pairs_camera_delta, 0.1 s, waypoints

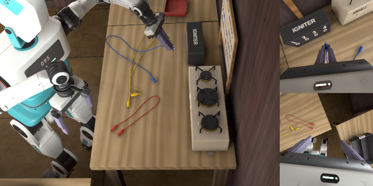R -228 87 1346, 10 58 81, -56 70 -44, 128. L 148 -234 1840, 54 63 56, -36 77 -52, 13. Base. Camera 1430, -10 -59 -80

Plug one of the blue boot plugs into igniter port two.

R: position x=+1 y=+0 z=+0 | L: position x=+31 y=-47 z=+35 rotation rx=-1.3 ry=-9.6 rz=-13.5 grip=-12 | base forward=+0 left=+0 turn_left=+0.0
